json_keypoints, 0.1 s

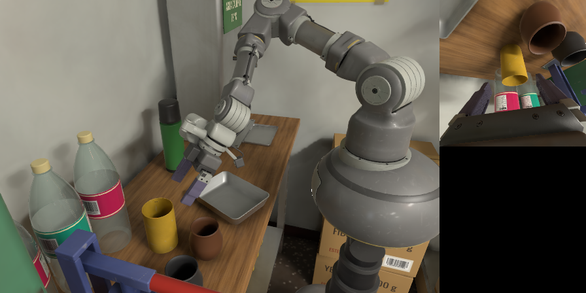R 474 217 161, 48 40 -78, -64 77 0, 94. Camera 147 786 639, 32 -81 -49, -94 -34 -4
{"arm": {"points": [416.3, 168.9, 255.4, 509.9, 172.9, 161.2, 437.2, 260.7, 161.6]}}

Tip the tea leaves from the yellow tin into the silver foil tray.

{"arm": {"points": [421.6, 176.2, 243.6, 516.2, 181.2, 150.5, 442.9, 268.5, 150.5]}}
